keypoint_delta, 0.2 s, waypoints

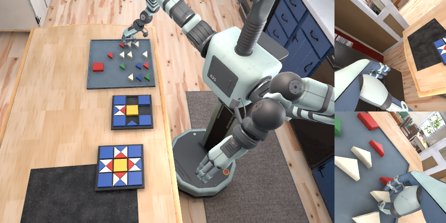R -148 995 1161, -1 100 -1, -100 -1 -6, 19, tips 12 24 104, 20 56 105, 5 56 105, -9 33 55. L 172 607 253, 0 100 0, 82 0 57, 81, tips 13 10 103, 18 -89 104, 3 -89 105, -11 -90 102. Base. Camera 1021, 7 82 56, 100 -8 0

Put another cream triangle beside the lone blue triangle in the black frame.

R500500500484499499515499501t501508498i500497499m500497499r500500498 L502496501497501499497499499
